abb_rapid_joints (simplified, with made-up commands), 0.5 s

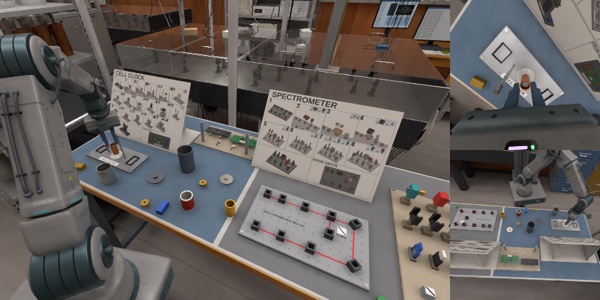R joints -31 30 -3 94 2 56 -10, 526 259 81, 0 0 -100, 61 -79 0, 23. Torso joints 493. Base. Camera -78 -333 595, 77 16 -62, 19 -98 -1
MoveAbsJ [-31.1,30.3,-2.8,94.4,1.8,55.6,-9.9], v10, fine, tool0;
g_MoveTo 23.1;
Set_torso [493.5];
Set_base [0.0,0.0,0.0];

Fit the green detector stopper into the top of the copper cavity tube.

MoveAbsJ [-29.9,23.9,-2.8,91.6,1.3,64.7,-11.0], v200, fine, tool0;
